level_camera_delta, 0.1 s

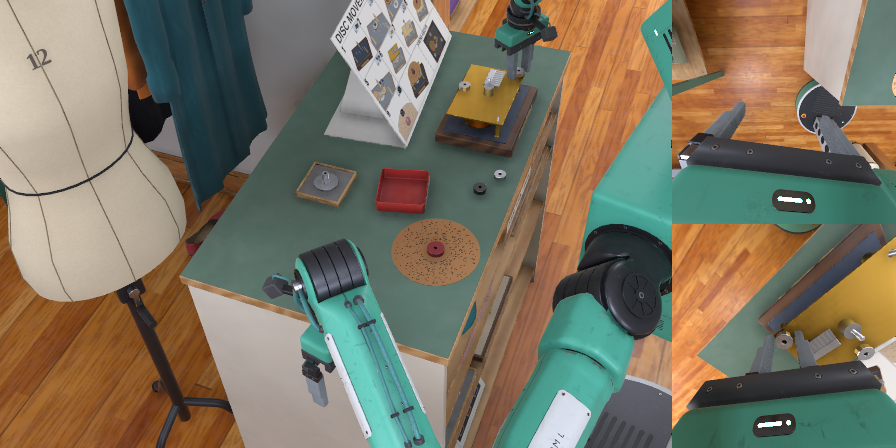R 305 1120 1458, 1 100 -1, -81 0 -58, 31. L -72 985 634, 0 100 0, 57 0 82, 110. Base. Camera 1209, -6 73 68, 100 9 0

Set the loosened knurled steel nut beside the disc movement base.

R500500500500504500500 L500500500500500500500 B500500500
